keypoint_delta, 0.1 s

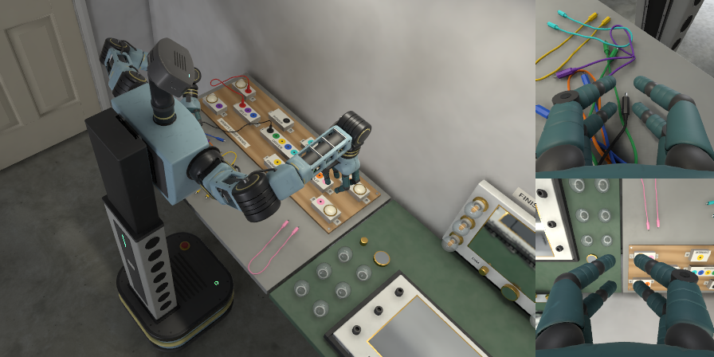R 279 1111 866, 0 100 0, -65 0 76, 20, tips 19 -18 131, 19 18 131, -19 18 131, -19 -18 131. L -206 1450 1348, 2 53 -85, -100 0 -2, 19, tips 19 18 131, 19 -18 131, -19 -17 131, -19 18 131. Base. Camera 1500, 6 79 61, 100 -7 0

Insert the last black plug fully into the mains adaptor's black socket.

R500500500t500500500i500500500m500500500r500500500 L501521505493467484502468484t500501500i500499500m500500500r500500500 B500500500
